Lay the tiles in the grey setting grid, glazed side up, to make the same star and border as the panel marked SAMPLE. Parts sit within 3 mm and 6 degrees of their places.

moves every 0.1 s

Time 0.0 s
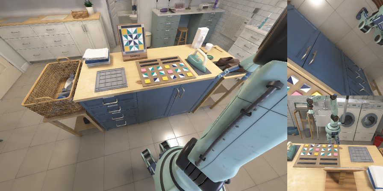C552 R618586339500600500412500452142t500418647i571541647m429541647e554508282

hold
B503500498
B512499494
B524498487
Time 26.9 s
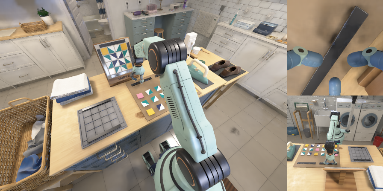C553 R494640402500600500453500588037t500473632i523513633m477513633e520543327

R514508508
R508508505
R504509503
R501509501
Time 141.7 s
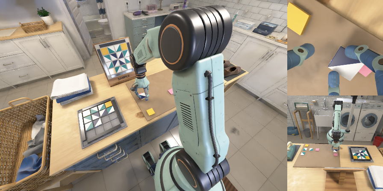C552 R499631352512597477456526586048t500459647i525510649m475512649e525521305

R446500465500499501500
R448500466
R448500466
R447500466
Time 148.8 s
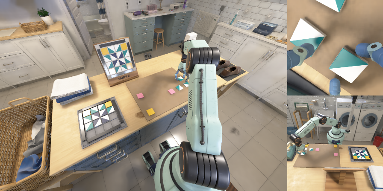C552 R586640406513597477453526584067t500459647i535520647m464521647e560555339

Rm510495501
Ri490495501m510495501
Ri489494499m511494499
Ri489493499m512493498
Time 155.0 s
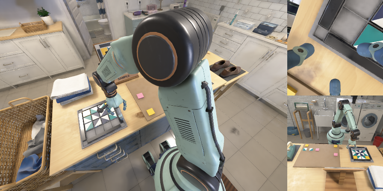C552 R468632321511597477455525586067t500459647i537521646m464521646e515518293

R557499505499501499500
R556500505
R558500505500501499500
R556500505
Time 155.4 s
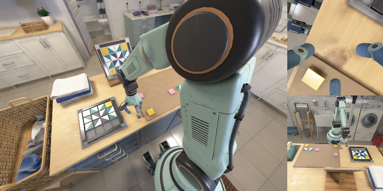C552 R493631323511597477457526586066t500459647i536521646m464521646e527512288

R553502505500501499500
R548504504
R533507503
R518509502
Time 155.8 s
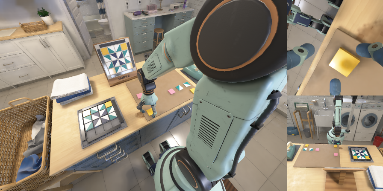C552 R513633324510597476458526587066t500459647i536521646m464521646e534510286

R508507501
hold
hold
hold
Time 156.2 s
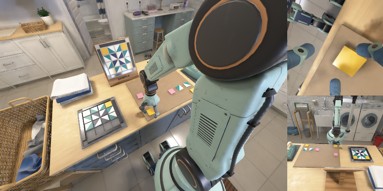C552 R515635324511597476458526587066t500459647i536521646m464521646e534510287

R500508501
R501514502
R501512502
R501508501
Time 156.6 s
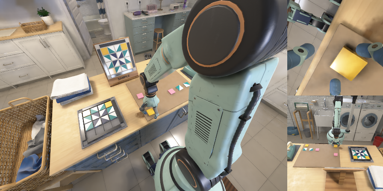C553 R516639325511596476458526587066t500459647i536521646m464521646e532512290

hold
hold
hold
Ri491495502m508495502
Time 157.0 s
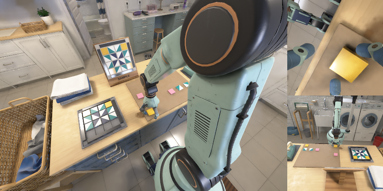C552 R516640325511597476458526587066t500459647i536521646m465521646e532512291

Ri492495502
Ri491495501m509495501
Ri489494499m511494499
Ri489493499m512493499
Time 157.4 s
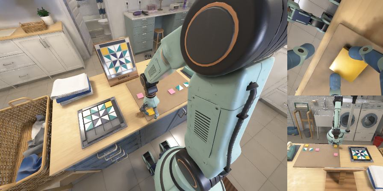C552 R516640325511597476458526587052t500459647i526515648m474515648e532512291

Ri489494498m511493498
Ri488494498m513494498
R500501499i486496497m514495497
Rm513497497
hold
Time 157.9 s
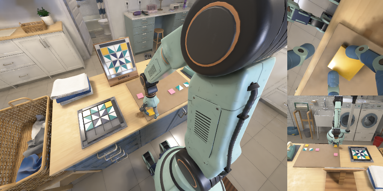C552 R516640325511597477458526587047t500459647i525511650m475511650e532512290

Rm514498496
hold
R500500499
R499494498
R494486497
R478481492
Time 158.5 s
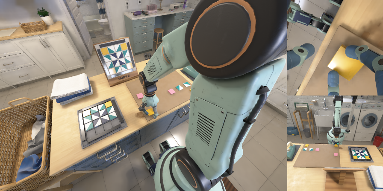C552 R513636324511597477458526587047t500459647i525511650m475511650e533511288

R460481485
R448488480500499500500
R442496478
R441500477
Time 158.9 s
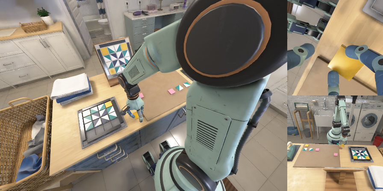C552 R491631315512597477457526587047t500459647i525511650m475511650e529511285

R442500478
R441500477499499501500
R441501477
R440501477
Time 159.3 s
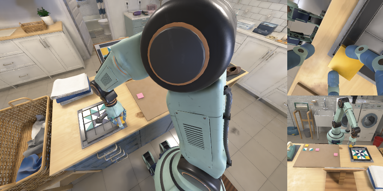C552 R465631306513596477456526586047t500459647i525511650m475511650e517515287

R440501477
R441501477500499501500
R441501477
R443501478
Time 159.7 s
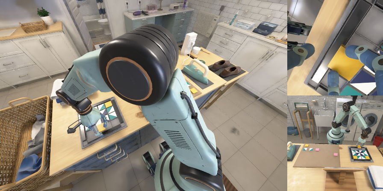C552 R439631296513597478455526586047t500459647i525511650m475511650e501523287

R450502481
R464505486
R479508492
R491506497
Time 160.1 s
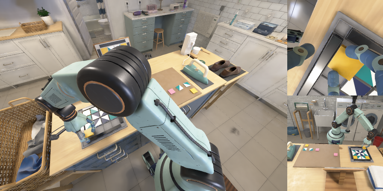C552 R425634291513597477455526585047t500459647i525511650m476511650e490530285

R497502500500499501500
hold
R500500500500500501500
hold
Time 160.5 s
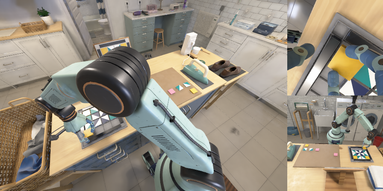C552 R425634291512597477454526585047t500459647i525511650m475511650e490531285

hold
R501507501
R502513502500501500500
R502513501
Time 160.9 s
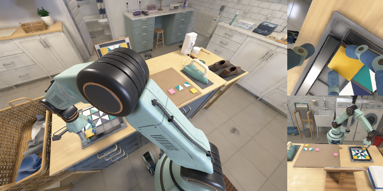C552 R425637291512597477455526586047t500459647i525511650m475511650e489532286

R501509500
R500505500
R499503500
hold
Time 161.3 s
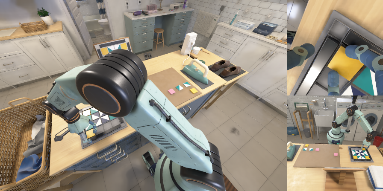C552 R425640291512597477455526586047t500459647i525511650m475511650e488533286

R500500500
hold
hold
Ri493499498m507499498
Ri500501500m500500501
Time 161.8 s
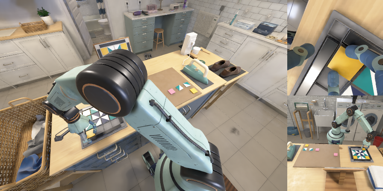C552 R425640291512597477455526586047t500459647i525511650m475511650e488533286

Rt500498500i502501500m498501500
R500499500t500495500i504502500m496502500
R500499500t500489500i512508498m487509498
R500497500t500493500i513510498m486510497
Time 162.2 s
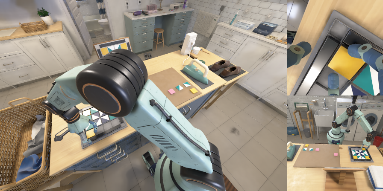C552 R425639291512597477455526586062t500452647i530514649m469515649e489532286

R502492501t500499500i511509497m491508497
R507486504t500506500i505506498m497504498
R522483513t500508500i500501499m501501499
R537484522500499499500i498500500
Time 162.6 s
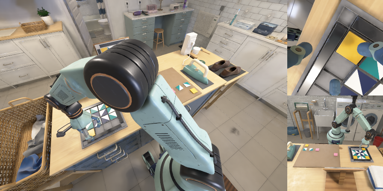C552 R432633295512597478455525586070t500457647i537521646m463521647e494528286

R546490528i498499500
R550496530499499500500
R552499531t500501500
R552500531500499499500m501500500
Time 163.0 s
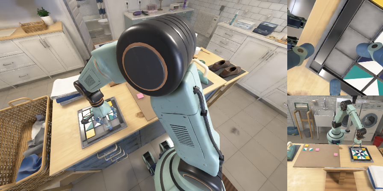C552 R454631308511597477454526585067t500459647i536521647m464521647e507520289

R553500531
R553500532501498499500
R552500531
R553500531
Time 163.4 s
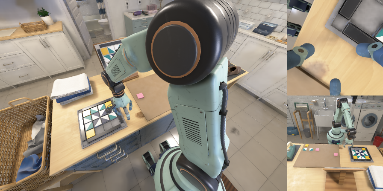C552 R478631322512597477452526584066t500459647i536521647m464521647e519516291

R553500532500499499500
R553501532
R552500531501499499500
R554500532501498499500
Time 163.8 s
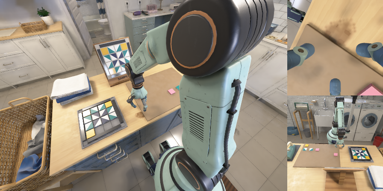C552 R501631335512597477451526583066t500459647i536521647m464521647e527514293

R553501532
R553501532
R553500532501499498500
R554500532
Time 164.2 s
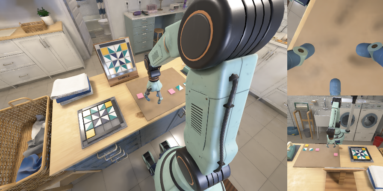C552 R525631349513597478450526583066t500459647i536521647m464521647e533515298

R554500533500498499500
R552501532
R552501531
R553501532501499499500
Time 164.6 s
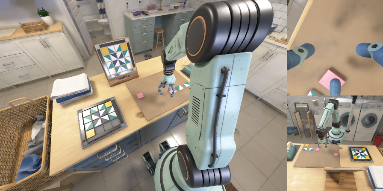C552 R548631362513597477449526582066t500459647i536521647m464521647e539519306

R554501533
R553501531501499499500
R551503530501498499500
R545505527
